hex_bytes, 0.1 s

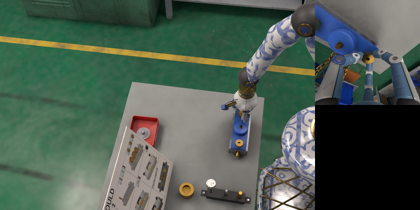R 212 1487 852, 1 100 -1, 10 0 99, 23, tips 0 -19 146, 20 9 146, -11 12 146. Base. Camera 1558, -7 85 52, 100 9 0

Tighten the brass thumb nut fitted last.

8008008007FE7F19AEF0D8008008007FD80E7FF7EE7ED803800800800
